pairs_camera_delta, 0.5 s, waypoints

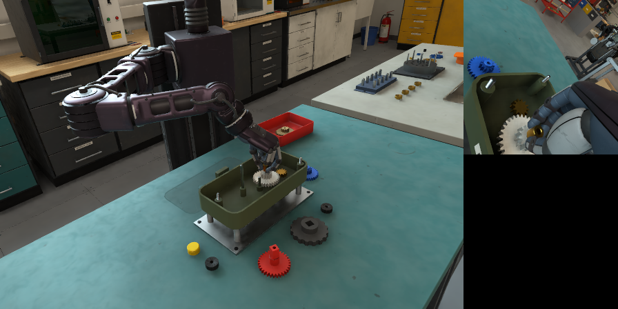R 78 28 777, 6 86 51, 98 5 -21, 6, tips 13 31 104, 21 50 105, 5 48 105, -8 36 47, -18 35 43. Camera 518, -6 -86 -51

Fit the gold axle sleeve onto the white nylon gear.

position x=+0 y=+4 z=+4 grip=-6 thumb thumb_x=+1 thumb_y=+4 thumb_z=-1 index index_x=-1 index_y=-3 index_z=-1 middle middle_x=+0 middle_y=-3 middle_z=-1 ring ring_x=+0 ring_y=+0 ring_z=+0 little little_x=+0 little_y=+0 little_z=+0
